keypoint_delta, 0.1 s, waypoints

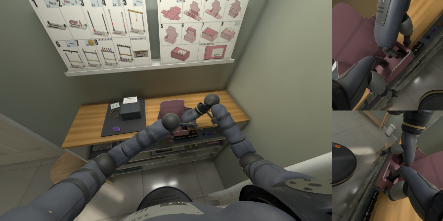R 125 573 367, 2 100 1, -99 2 -14, 5, tips 16 38 123, 23 58 125, 6 58 122, -10 43 56, -22 42 51. L 31 577 331, -6 98 -16, -7 -17 -98, 84, tips 15 2 124, 24 -97 125, 6 -97 125, -10 -40 66, -22 -39 60. Base. Head -9 49. Camera 1422, 0 75 66, 100 0 0

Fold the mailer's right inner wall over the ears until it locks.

R499514501498501499507501500t501508497i499495498m500500501r500500501l501500501 L500511503499495496498501485t500500500i500507501m500497500r500501499l500500500 B500500500 E501500
